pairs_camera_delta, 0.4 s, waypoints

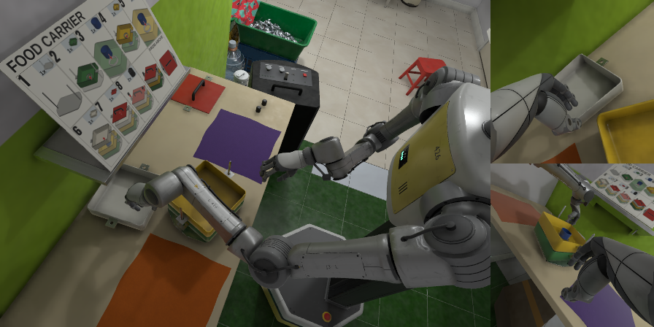R 101 55 1056, -43 52 74, -90 -16 -41, 49, tips 13 18 135, 25 83 135, 6 83 136, -12 84 132. L -323 137 956, -6 57 82, 92 35 -18, 26, tips 15 -29 134, 25 -72 135, 7 -72 136, -11 -73 131. Base. Camera 1817, 14 -54 -83

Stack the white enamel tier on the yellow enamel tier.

R: grip=-1 thumb thumb_x=+0 thumb_y=+0 thumb_z=+0 index index_x=+0 index_y=+0 index_z=+0 ring ring_x=+0 ring_y=+0 ring_z=+0 | L: position x=-6 y=+29 z=+47 rotation rx=+0.0 ry=+0.1 rz=+0.0 grip=+1 thumb thumb_x=+0 thumb_y=+0 thumb_z=+0 ring ring_x=+0 ring_y=+0 ring_z=+0 | base forward=+0 left=+0 turn_left=+0.0
